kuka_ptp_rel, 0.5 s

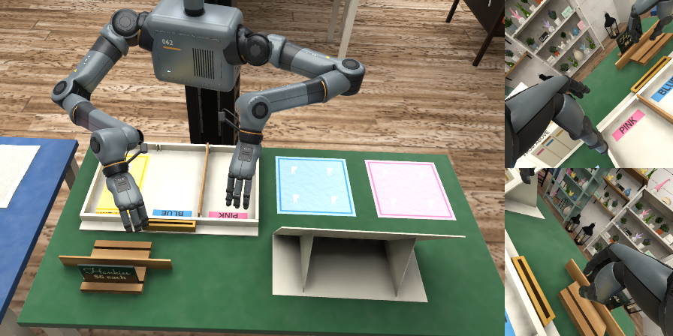R joints 52 36 -50 99 41 -55 26, 658 21 923, 20 12 -97, 75 62 23, 24, tips 17 26 123, 25 67 125, 6 67 125, -14 67 121. L joints 25 87 -23 136 58 -71 60, 518 261 974, 0 1 -100, -100 0 0, 96, tips 17 13 122, 29 -106 123, 6 -107 125, -18 -107 121. Torso joints 592. Base. Camera 1202 413 1825, -66 -11 -74, -21 98 4

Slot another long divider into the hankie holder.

R: PTP_REL {A1 0.80, A2 -6.43, A3 -0.26, A4 -14.15, A5 -15.19, A6 1.50, A7 14.91}
L: PTP_REL {A1 -0.03, A2 0.06, A3 0.08, A4 0.03, A5 0.06, A6 0.02, A7 0.00}
